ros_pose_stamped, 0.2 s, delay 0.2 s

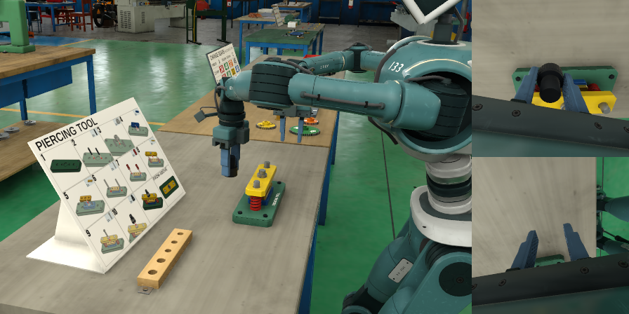R 378 -261 115, -1 0 -100, -100 -1 1, 40. L 496 31 108, 0 0 -100, -25 -97 0, 37. Base. Camera 205 1199 574, 22 -92 -34, -97 -24 3
right_pose: {position: {x: 0.3784, y: -0.2612, z: 0.1152}, orientation: {x: 0.709, y: -0.705, z: -0.002, w: 0.004}}
right_gripper: {position: 0.0404}
left_pose: {position: {x: 0.4963, y: 0.0308, z: 0.1076}, orientation: {x: -0.992, y: 0.127, z: -0.001, w: 0.002}}
left_gripper: {position: 0.0374}
base: {forward: 0.0000, left: 0.0000, turn_left: 0.000}

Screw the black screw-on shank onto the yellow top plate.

right_pose: {position: {x: 0.3783, y: -0.2613, z: 0.1155}, orientation: {x: 0.709, y: -0.705, z: -0.002, w: 0.005}}
left_pose: {position: {x: 0.4263, y: 0.0035, z: 0.1346}, orientation: {x: -1.000, y: 0.012, z: 0.001, w: 0.001}}
left_gripper: {position: 0.0004}
base: {forward: 0.0000, left: 0.0001, turn_left: 0.000}
